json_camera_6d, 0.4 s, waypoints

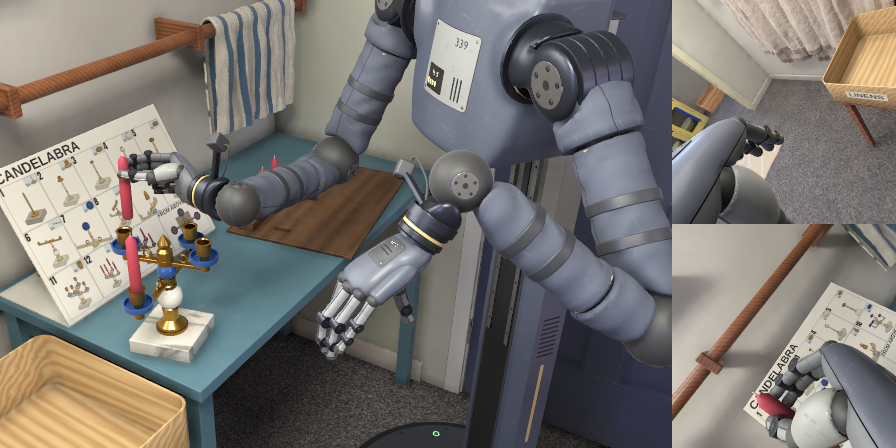R -356 -92 1256, -100 2 -4, -4 -50 87, 13, tips 15 32 124, 24 60 125, 6 60 126, -10 42 56, -22 41 51. L 39 131 926, -2 87 49, 92 -18 36, 96, tips 15 12 123, 21 -105 124, 4 -107 125, -13 -107 122, -28 -104 102. Base. Camera 882, 3 -87 -49
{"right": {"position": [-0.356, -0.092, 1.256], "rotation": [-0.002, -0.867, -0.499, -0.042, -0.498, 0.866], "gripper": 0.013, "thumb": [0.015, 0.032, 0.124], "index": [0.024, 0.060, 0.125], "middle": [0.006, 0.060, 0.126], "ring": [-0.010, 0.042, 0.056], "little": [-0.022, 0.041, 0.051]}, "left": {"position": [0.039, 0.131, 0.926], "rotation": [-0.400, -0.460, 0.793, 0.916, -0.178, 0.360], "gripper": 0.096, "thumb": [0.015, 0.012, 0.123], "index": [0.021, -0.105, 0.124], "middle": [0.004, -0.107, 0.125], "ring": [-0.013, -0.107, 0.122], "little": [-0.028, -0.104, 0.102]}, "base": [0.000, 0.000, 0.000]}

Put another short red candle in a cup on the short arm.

{"right": {"position": [-0.364, -0.082, 1.240], "rotation": [-0.002, -0.867, -0.498, -0.062, -0.497, 0.865], "gripper": 0.000, "thumb": [0.016, 0.042, 0.121], "index": [0.023, 0.056, 0.124], "middle": [0.005, 0.054, 0.123], "ring": [-0.010, 0.042, 0.056], "little": [-0.021, 0.040, 0.051]}, "left": {"position": [0.039, 0.131, 0.926], "rotation": [-0.400, -0.460, 0.793, 0.916, -0.178, 0.359], "gripper": 0.096, "thumb": [0.015, 0.012, 0.123], "index": [0.021, -0.105, 0.124], "middle": [0.005, -0.106, 0.125], "ring": [-0.013, -0.107, 0.122], "little": [-0.028, -0.104, 0.102]}, "base": [0.000, 0.000, 0.000]}
